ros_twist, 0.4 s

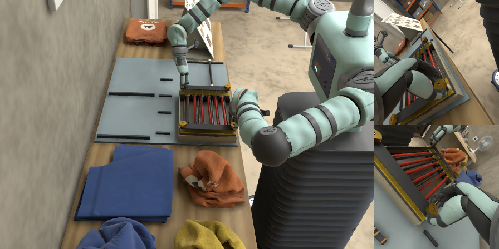R 526 -242 83, 1 0 -100, -15 99 0, 22, tips 12 21 104, 20 56 105, 5 55 105. L 344 -1 81, -1 1 -100, -13 99 1, 22, tips 12 -23 105, 20 -59 105, 6 -56 105. Base. Camera 563 979 927, -4 -75 -66, -100 1 5

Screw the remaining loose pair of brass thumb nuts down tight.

right_twist: {linear: {x: -0.001, y: 0.001, z: -0.001}, angular: {x: 0.00, y: 0.00, z: -0.27}}
right_gripper: {position: 0.012}
right_thumb: {thumb_x: 0.002, thumb_y: 0.029, thumb_z: -0.005}
right_index: {index_x: -0.002, index_y: -0.004, index_z: -0.002}
right_middle: {middle_x: 0.000, middle_y: -0.007, middle_z: -0.004}
left_twist: {linear: {x: 0.001, y: 0.002, z: 0.001}, angular: {x: -0.01, y: 0.01, z: -0.27}}
left_gripper: {position: 0.003}
left_thumb: {thumb_x: 0.003, thumb_y: -0.033, thumb_z: -0.012}
left_index: {index_x: -0.002, index_y: 0.019, index_z: -0.002}
left_middle: {middle_x: -0.003, middle_y: 0.022, middle_z: -0.005}
cmd_vel: {linear: {x: 0.000, y: 0.000}, angular: {z: 0.000}}
